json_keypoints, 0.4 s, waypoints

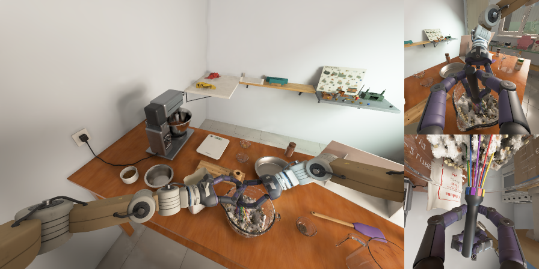R 399 -135 191, -15 86 -49, -99 -16 1, 14, tips 0 -14 145, 0 17 145. L 400 -114 268, 32 -93 -16, -95 -33 2, 14, tips 0 15 145, 0 -16 146. Base. Head 1 38. Camera 101 1 726, 79 2 -62, 3 -100 0
{"right": {"points": [416.4, -238.6, 249.7, 415.8, -132.5, 191.3, 382.2, -138.0, 191.5], "thumb": [0.0, -14.1, 144.8], "index": [0.0, 16.5, 145.3]}, "left": {"points": [361.5, -1.9, 286.7, 383.5, -119.6, 267.9, 416.1, -108.4, 267.3], "thumb": [0.0, 15.2, 145.1], "index": [0.0, -15.9, 146.1]}, "base": [0.0, 0.0, 0.000], "head": [0.025, 0.661]}

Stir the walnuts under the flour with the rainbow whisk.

{"right": {"points": [449.0, -292.6, 254.9, 442.7, -187.4, 196.4, 422.8, -190.6, 196.3], "thumb": [0.0, 13.7, 128.7], "index": [0.0, -25.9, 118.7]}, "left": {"points": [390.8, -61.1, 291.4, 419.1, -176.6, 272.3, 438.6, -169.9, 272.0], "thumb": [0.0, -13.7, 128.9], "index": [0.0, 26.6, 118.3]}, "base": [0.2, 0.2, 0.001]}
